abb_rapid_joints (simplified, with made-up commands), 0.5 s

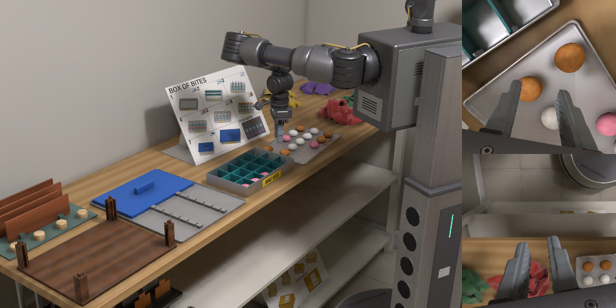R joints 140 42 -121 137 -67 27 142, 381 -280 317, 1 0 -100, -62 78 0, 20. L joints 93 34 -114 111 -69 -5 56, 469 244 76, -1 0 -100, 94 -33 -1, 37. Torso joints 758. Camera -1438 1388 991, 82 -41 -41, -45 -89 -1
T_ROB_R: MoveAbsJ [139.6,42.2,-121.4,136.8,-67.1,26.9,141.7], v10, fine, tool0;
T_ROB_R: g_MoveTo 19.9;
T_ROB_L: MoveAbsJ [93.4,33.9,-114.0,111.0,-68.6,-4.8,56.4], v10, fine, tool0;
T_ROB_L: g_MoveTo 37.4;
Set_torso [757.8];

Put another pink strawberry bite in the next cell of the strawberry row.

T_ROB_R: MoveAbsJ [139.4,42.1,-121.4,136.9,-66.9,26.7,141.8], v10, fine, tool0;
T_ROB_L: MoveAbsJ [91.3,17.3,-113.3,85.1,-67.2,3.1,49.0], v300, fine, tool0;
Set_torso [759.4];
